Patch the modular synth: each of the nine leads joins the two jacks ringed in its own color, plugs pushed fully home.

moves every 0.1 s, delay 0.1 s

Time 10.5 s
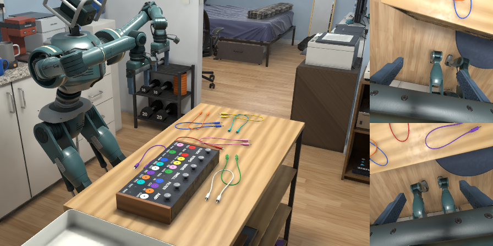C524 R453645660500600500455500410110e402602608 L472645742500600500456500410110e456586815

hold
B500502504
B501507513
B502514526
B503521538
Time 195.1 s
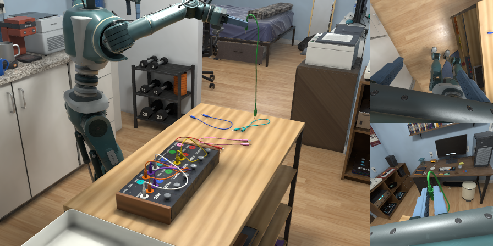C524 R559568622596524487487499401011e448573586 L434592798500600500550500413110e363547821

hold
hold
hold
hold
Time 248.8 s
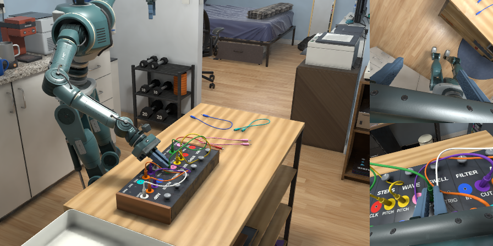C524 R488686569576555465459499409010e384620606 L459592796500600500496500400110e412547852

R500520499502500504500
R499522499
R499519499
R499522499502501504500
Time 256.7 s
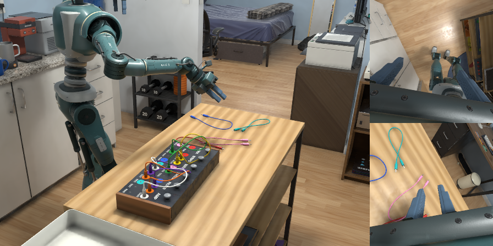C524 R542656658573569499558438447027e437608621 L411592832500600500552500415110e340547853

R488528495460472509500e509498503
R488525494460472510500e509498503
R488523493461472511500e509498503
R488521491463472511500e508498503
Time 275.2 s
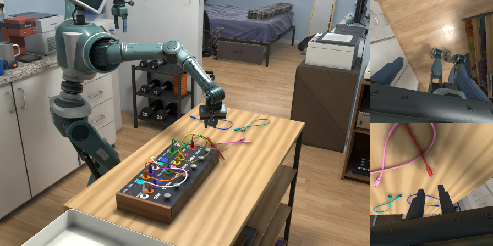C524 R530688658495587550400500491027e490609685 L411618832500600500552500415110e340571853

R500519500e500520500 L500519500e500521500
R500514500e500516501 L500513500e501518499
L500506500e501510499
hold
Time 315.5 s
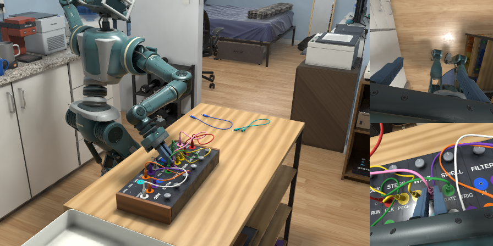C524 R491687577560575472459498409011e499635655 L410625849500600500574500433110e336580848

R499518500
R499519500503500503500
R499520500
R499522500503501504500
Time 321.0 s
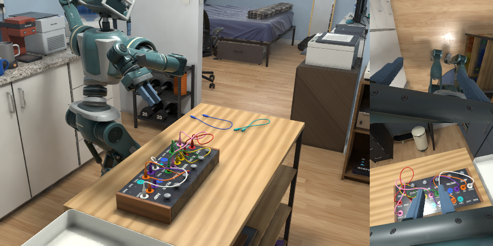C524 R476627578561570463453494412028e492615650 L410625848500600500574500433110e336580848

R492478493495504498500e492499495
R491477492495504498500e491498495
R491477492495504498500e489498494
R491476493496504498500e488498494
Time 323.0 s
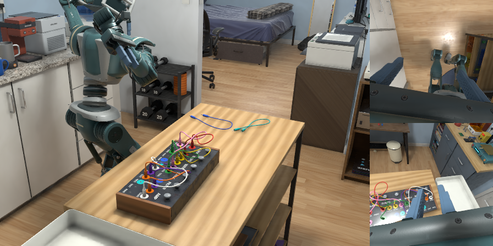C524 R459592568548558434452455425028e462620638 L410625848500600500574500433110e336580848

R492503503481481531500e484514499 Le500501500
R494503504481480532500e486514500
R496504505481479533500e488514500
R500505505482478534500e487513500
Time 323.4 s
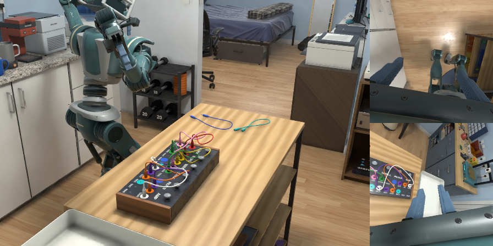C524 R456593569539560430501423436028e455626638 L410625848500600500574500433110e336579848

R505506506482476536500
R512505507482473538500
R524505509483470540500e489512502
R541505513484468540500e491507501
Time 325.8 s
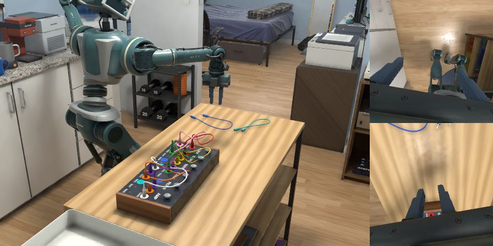C524 R536661662501600497593498464028e463606641 L410625848500600500574500433110e336580848

R497511535509528504500e507493503
R495510535509529505500e509493504
R494510533509529507500e508495503
R493510532508528508500e508494503
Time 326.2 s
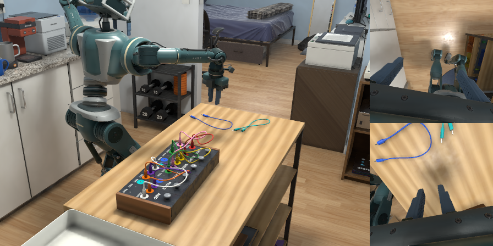C524 R535666677497599511570510430028e467603642 L410625848500600500574500433110e336580848

R492509530507528509500e508494504
R491508530506528510500e507496503
R491508528506527511500e507496503
R490507527505526511500e506495503
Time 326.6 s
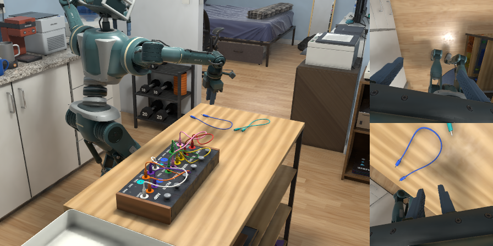C524 R531670690491597523534525409028e470601644 L410625848500600500574500433110e336580848

R490507525504526512500e506495503
R490506524504525512500e506496503
R491505522504524512500
R490505521503523513500
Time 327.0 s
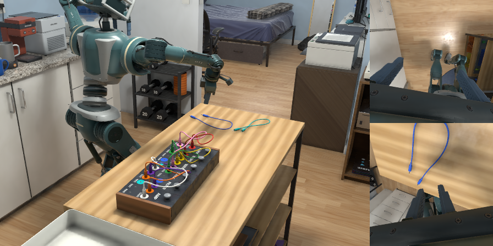C524 R527673700486593534494533406028e473599645 L410625848500600500574500433110e336580848

R490504520502522513500
R491504518501521513500
R491504517501520513500
R491503516501519513500
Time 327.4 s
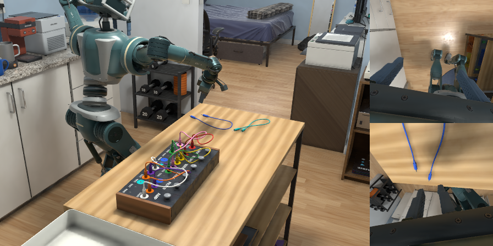C524 R523674709481589542458531415028e476597646 L410625848500600500574500433110e336580848

R492503515501518512500
R492503513500517512500
R493502512500515511500
R494502511500514510500
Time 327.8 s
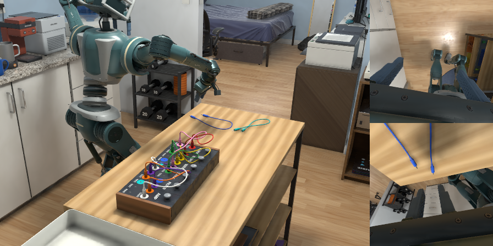C524 R520676715477585548433522429028e478596648 L410625848500600500574500433110e336580848

R494502510500513510500
R495502508500512509500
R495501508499511508500
R495501507499510507500e502502501
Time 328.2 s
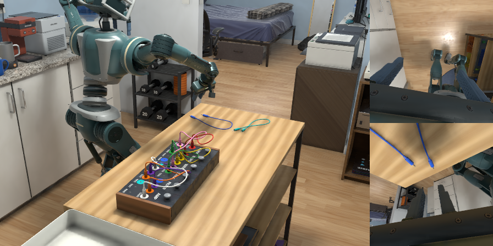C524 R517677719475581553418511444028e480596649 L410625848500600500574500433110e336580848

R497501506500508506500
R497501505500506506500
R497501504499505505500
R498500503499505504500
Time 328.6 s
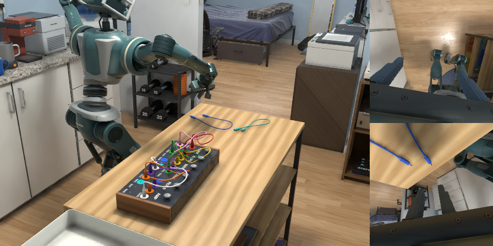C524 R516677721473579555412503453028e481596649 L410625848500600500574500433110e336580848

R499500502500503502500
R500500501500502501500
hold
hold
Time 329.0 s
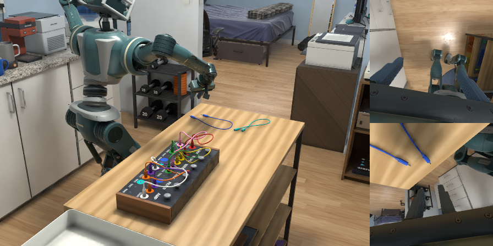C524 R515677722474579555410500457028e481596649 L410625848500600500574500433110e336580848

R499485499
R500470499
R500460500
R500458501e483502493
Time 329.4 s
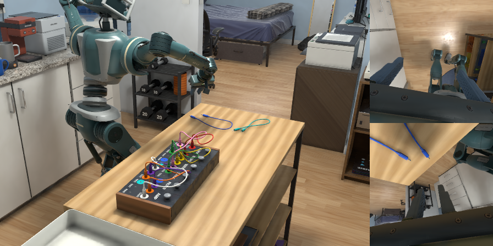C524 R515669722474579555410500457028e478593649 L410625848500600500574500433110e336580848

R500464500e486507492
R500473499e492508494
R499486500
R500495500
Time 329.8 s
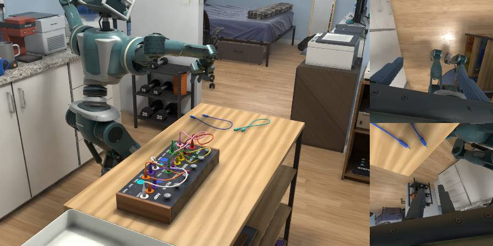C524 R515655722474579556409500457028e472594646 L410625848500600500574500433110e336580848

R500500500
hold
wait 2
R500499500 L500498500
R500494500e500494500 L500493500e500493500
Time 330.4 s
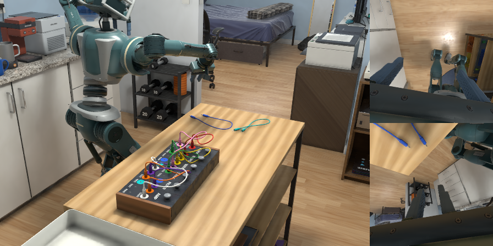C524 R515655722474579556410500457028e472595646 L410625848500600500574500433110e336580848

R500486500e500486500 L500486500e500486500
R500479500e500480500 L500480500e500479500
R500474500e500478500 L500475500e500476499
R500473500e499476500 L500473500e501475499
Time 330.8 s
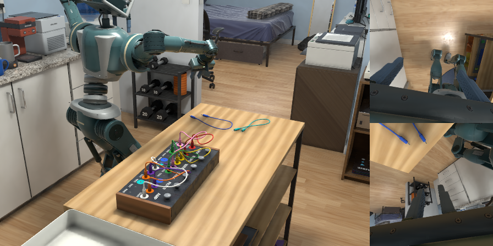C524 R515649722474579556410500457028e472590646 L410619848500600500574500433110e336575848

R500475500e500477500 L500475500e500477499
R500478500e500478500 L500477500e500478500
R500478500e500479500 L500478500e500478500
R500478500e500478500 L500478500e500478500
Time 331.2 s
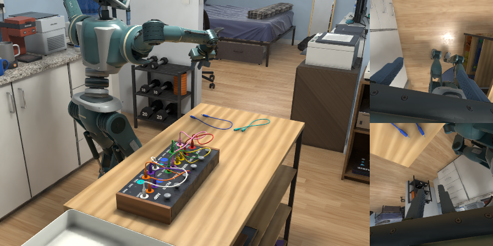C524 R515638722474579556410500457028e472580646 L410608848500600500574500433110e336565848

R500478500e501478500 L500478500e500478500
R500479500e501477500 L500479500e500478500
R500479500e501478500 L500479500e500479500
R500481500e501479500 L500482500e500480501
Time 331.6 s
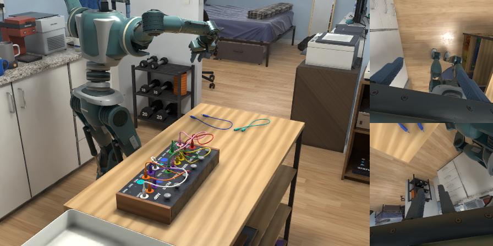C524 R515629722474579556410500457028e472571646 L410599848500600500574500433110e336555848

R500486500e502481500 L500487500e499483501
L500495500
L500499500
hold
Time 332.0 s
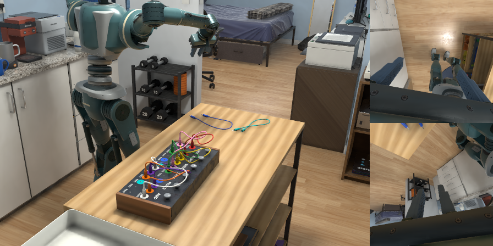C524 R515623722474579556410500457028e472563646 L410594848500600500574500433110e336548848

hold
hold
B499500499
B492501493
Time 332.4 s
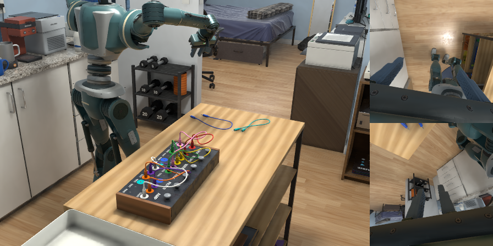C524 R515623722474579556410500457028e472564646 L410593848500600500574500433110e336548848

B479502481
B464503467
B452505456
B444507450
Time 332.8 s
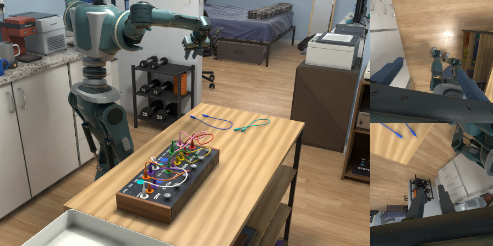C524 R506623707477579557407500464028e461564637 L410594840500600500570500428110e335548846

B440507446
B442507447
B448506452
B457505460
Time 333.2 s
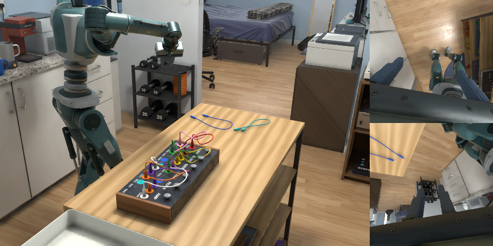C524 R479623675487579560402500479028e425564614 L404593822500600500558500418110e333548839

B470503472
B486502486
hold
hold
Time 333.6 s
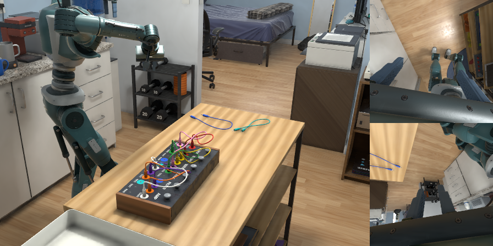C524 R465623663491579561401500486028e402564603 L401593814500600500552500414110e331548836

hold
hold
hold
hold
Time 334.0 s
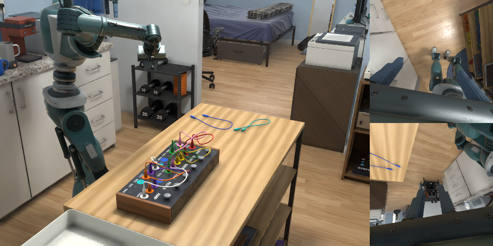C524 R466623664491579561401500485028e403564604 L402593815500600500552500415110e331548836

hold
hold
R508512509501500500500
R518525520501499500500
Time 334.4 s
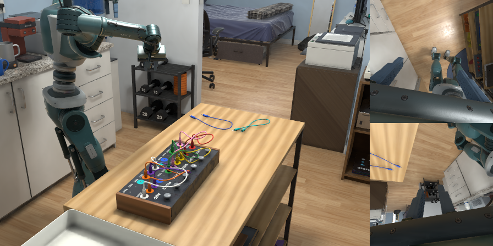C524 R467624664491579561401500485028e403564603 L402593815500600500552500415110e331548836

R527535528502499501500
R531539532502499500500
R532541534502499500500
R533543535502499500500
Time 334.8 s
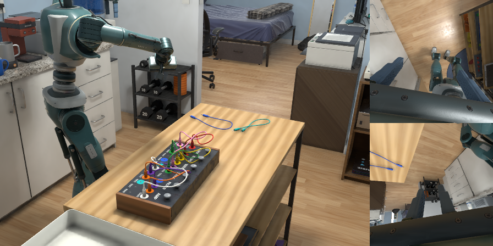C524 R478639676489577563401500483028e421571603 L402593815500600500552500415110e331548836

R533543535502499500500
R533543535503499500500
R533543535
R534543535502500499500
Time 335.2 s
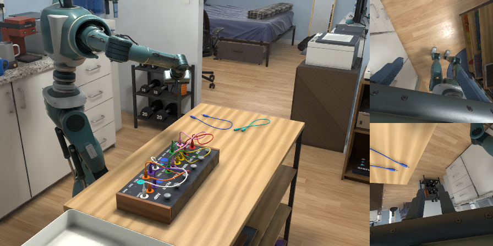C524 R492657691487574566402499481028e443588609 L402593815500600500552500415110e331548836

R534544535502499499500
R534543534502499500500
R533541534502499500500
R530538532502499500500e524533542
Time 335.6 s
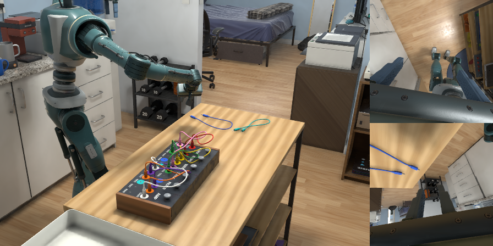C524 R505676706485572568402499480028e457609622 L402593815500600500552500415110e331548836

R525531525502500499500e519525537
R519522518501500499500
R510512509
hold
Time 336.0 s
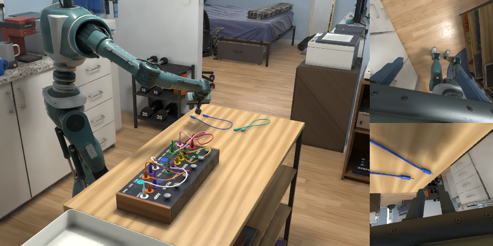C524 R514688716484571569402499478028e465621637 L402593815500600500552500415110e331548836

hold
hold
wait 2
R501500500
hold
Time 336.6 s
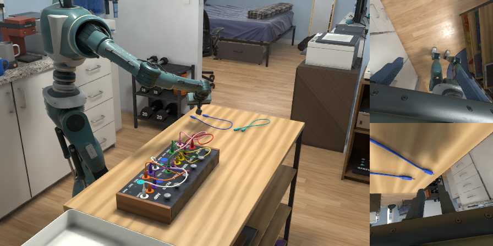C524 R515688716485571569402500479028e466621639 L402593815500600500552500415110e331548836

R501500500
hold
hold
R498510508500502500508
R497520516501503500500
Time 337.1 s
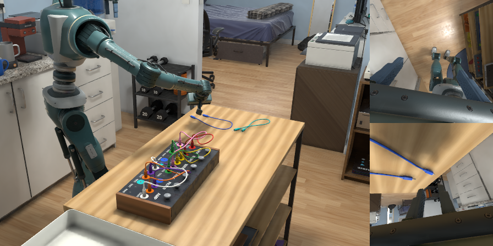C524 R515689716485571569402500479028e466622639 L402593815500600500552500415110e331548836

R495527520501503500500
R497526518500502500500
R498524512
R499519507
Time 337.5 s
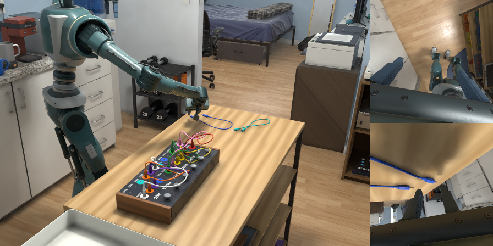C524 R513699724487570570402500482036e466628644 L402593815500600500552500415110e331548836

R499514504
R500510502
R500506501
hold
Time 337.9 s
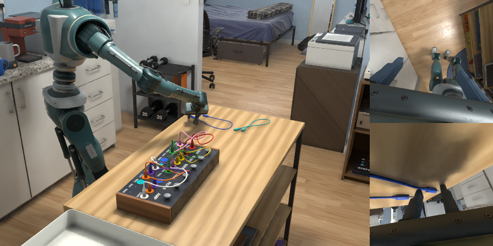C524 R513705725487570570402500482036e466631649 L402593815500600500552500415110e331548836

hold
hold
R500500500500500500464
hold
hold
